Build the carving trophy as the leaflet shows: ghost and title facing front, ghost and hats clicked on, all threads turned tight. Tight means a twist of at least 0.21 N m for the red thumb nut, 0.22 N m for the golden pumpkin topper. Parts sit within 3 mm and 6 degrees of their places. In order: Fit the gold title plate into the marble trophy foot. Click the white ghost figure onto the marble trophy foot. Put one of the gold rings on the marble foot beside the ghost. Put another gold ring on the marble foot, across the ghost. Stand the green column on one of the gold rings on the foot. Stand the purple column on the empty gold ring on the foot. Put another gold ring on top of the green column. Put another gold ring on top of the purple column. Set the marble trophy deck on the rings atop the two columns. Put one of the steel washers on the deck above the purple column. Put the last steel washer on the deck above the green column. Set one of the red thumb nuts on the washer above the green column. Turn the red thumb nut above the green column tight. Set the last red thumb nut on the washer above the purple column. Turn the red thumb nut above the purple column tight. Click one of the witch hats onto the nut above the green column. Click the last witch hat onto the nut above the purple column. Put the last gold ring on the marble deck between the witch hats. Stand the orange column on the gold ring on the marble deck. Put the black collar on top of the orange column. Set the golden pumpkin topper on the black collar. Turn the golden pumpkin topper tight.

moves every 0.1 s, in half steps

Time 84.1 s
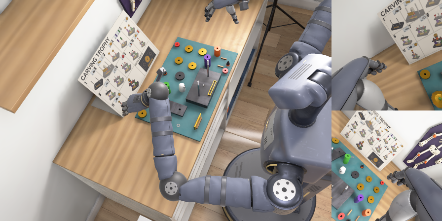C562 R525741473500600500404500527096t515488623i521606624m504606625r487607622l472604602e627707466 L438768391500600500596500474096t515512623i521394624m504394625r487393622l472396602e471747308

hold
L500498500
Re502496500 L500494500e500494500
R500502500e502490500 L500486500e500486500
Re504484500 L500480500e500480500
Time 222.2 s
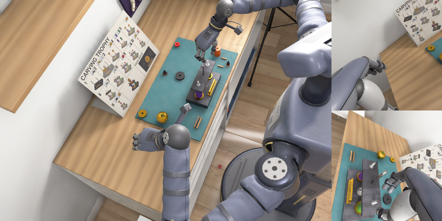C562 R509777456500600499418500442037t515521624i523573625m506573625r490541566l478539559e605731485 L458738341500600500590500457096t515512623i521394624m504394625r487393622l472396602e478722256

hold
R504484504500506500500
R507468511500516500500
R518466525500534500500
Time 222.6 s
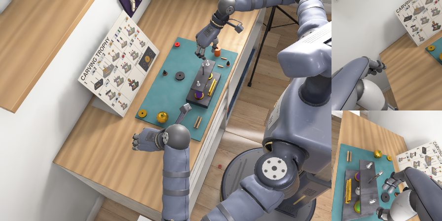C562 R510773458500600499414500450037t515521624i523573625m506573625r490541566l478539559e606730485 L458738341500600500590500457096t515512623i521394624m504394625r487393622l472396602e478722256

R531476540500552500500
R540484551500560500500
R540488553500560500500
R538492555500560500500
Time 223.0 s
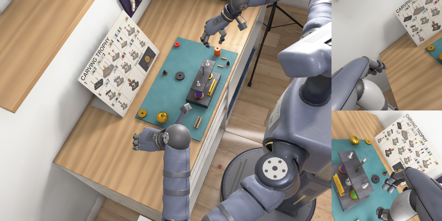C562 R518770469500600499400500491037t515521624i523573625m506573625r490541566l478539559e619718484 L458738341500600500590500457096t515512623i521394624m504394625r487393622l472396602e478722256

R538494553500562500500
R540496553500562500500
R540498553500560500500
R538504553500560498500
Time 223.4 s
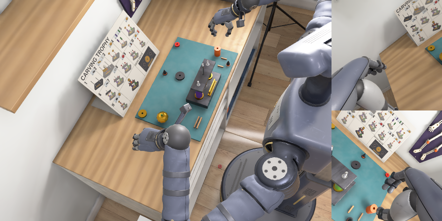C562 R526769480500600500406500535037t515521624i523573625m506573625r490541566l478539559e628708480 L458738341500600500590500457096t515512623i521394624m504394625r487393622l472396602e478722256

R536508551500562498500
R531510546500562500500
R525514536500560500500
R516516521500550500500
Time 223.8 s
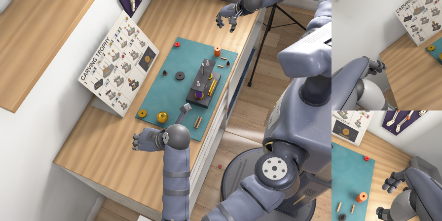C562 R532772489500600500430500572037t515521624i523573625m506573625r490541566l478539559e629706480 L458738341500600500590500457096t515512623i521394624m504394625r487393622l472396602e478722256

R507514511502536500500
R502508504502520500500
hold
hold
